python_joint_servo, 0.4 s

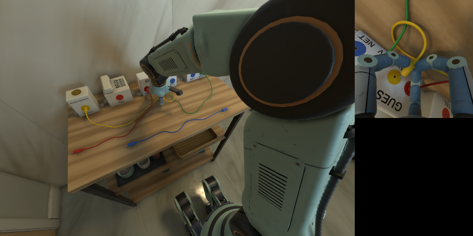R joints -9 6 101 -24 38 -78, 564 32 30, 41 -15 -90, -16 96 -23, 7, tips 0 -15 132, 7 7 129, -7 8 130. Torso joints 22. Base. Camera 91 176 460, 56 -28 -78, -44 -90 0
arm.servo_j([-0.165, 0.107, 1.763, -0.411, 0.666, -1.353])
arm.gripper.move(0.007)
arm.move_thumb(0.000, -0.015, 0.132)
arm.move_index(0.007, 0.007, 0.129)
arm.move_middle(-0.007, 0.008, 0.130)
torso.move(0.022)
base.move(0.000, 0.000, 0.000)

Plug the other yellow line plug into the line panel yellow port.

arm.servo_j([-0.169, 0.134, 1.766, -0.438, 0.632, -1.341])
arm.gripper.move(0.000)
arm.move_thumb(0.000, -0.008, 0.128)
arm.move_index(0.003, 0.002, 0.126)
arm.move_middle(-0.003, 0.002, 0.126)
